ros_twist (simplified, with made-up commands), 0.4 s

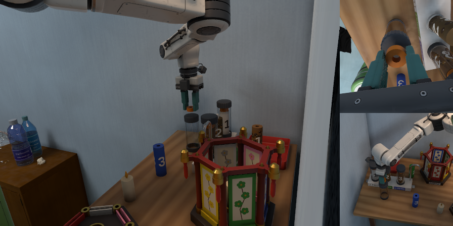R 488 534 185, 0 0 -100, 96 -28 0, 33. Base. Camera 701 -394 490, -29 90 -32, 96 28 -9

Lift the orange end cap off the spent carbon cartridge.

twist: {linear: {x: -0.001, y: 0.000, z: -0.042}, angular: {x: 0.00, y: 0.00, z: 0.00}}
gripper: {position: 0.000}
cmd_vel: {linear: {x: 0.000, y: 0.000}, angular: {z: 0.000}}
